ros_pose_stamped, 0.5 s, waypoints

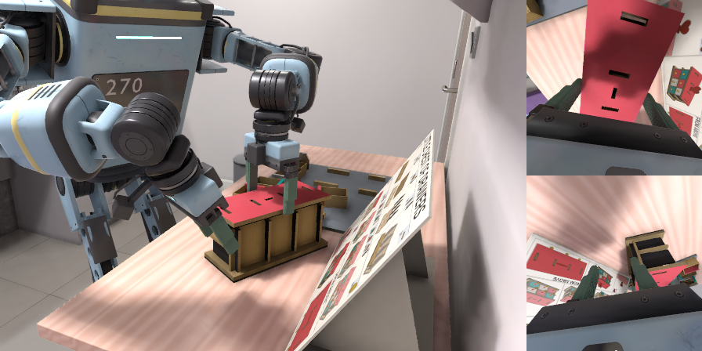R 600 -175 126, 7 49 -87, -99 14 0, 57. L 536 8 119, 0 0 -100, 99 -15 0, 105. Base. Camera 1037 -539 426, -65 68 -33, 72 70 3
right_pose: {position: {x: 0.6005, y: -0.1748, z: 0.1259}, orientation: {x: -0.633, y: 0.731, z: 0.169, w: 0.194}}
right_gripper: {position: 0.0571}
left_pose: {position: {x: 0.5363, y: 0.0081, z: 0.1191}, orientation: {x: 0.759, y: 0.651, z: 0.002, w: 0.001}}
left_gripper: {position: 0.1048}
base: {forward: 0.0000, left: 0.0000, turn_left: 0.000}

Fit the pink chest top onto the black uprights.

right_pose: {position: {x: 0.6004, y: -0.1746, z: 0.1260}, orientation: {x: -0.633, y: 0.731, z: 0.169, w: 0.194}}
left_pose: {position: {x: 0.5379, y: 0.0085, z: 0.1003}, orientation: {x: 0.759, y: 0.651, z: 0.003, w: 0.002}}
left_gripper: {position: 0.0948}
base: {forward: -0.0001, left: -0.0001, turn_left: 0.000}
